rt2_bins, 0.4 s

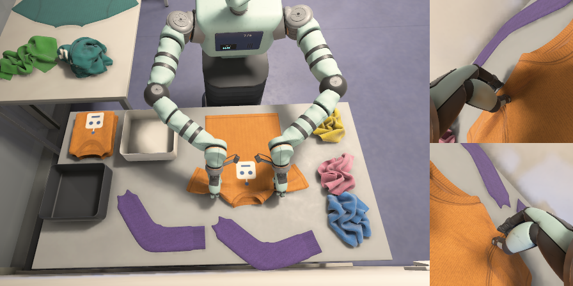R 698 -114 780, 0 0 -100, 98 -18 0, 0, tips 14 36 102, 17 48 105, 4 44 104. L 701 121 780, 0 0 -100, -99 -17 0, 0, tips 13 -35 103, 18 -47 105, 4 -46 104. Base. Camera 965 -98 1797, -42 -1 -91, 3 100 -3

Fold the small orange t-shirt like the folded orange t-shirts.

0 128 128 147 128 125 128 255 128 129 128 128 127 128 128 128 128 129 128 147 129 126 128 255 128 128 128 128 128 128 128 128 128 128 128 128
